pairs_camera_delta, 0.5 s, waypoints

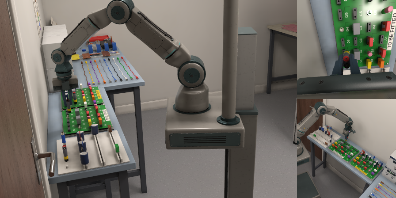R -372 17 1672, 5 93 36, 97 -14 22, 14. Base. Camera 725, -6 -93 -36

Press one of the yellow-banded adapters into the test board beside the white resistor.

position x=-1 y=-39 z=+121 rotation rx=+0.6 ry=+0.6 rz=+0.4 grip=-14 | base forward=+0 left=+0 turn_left=+0.0
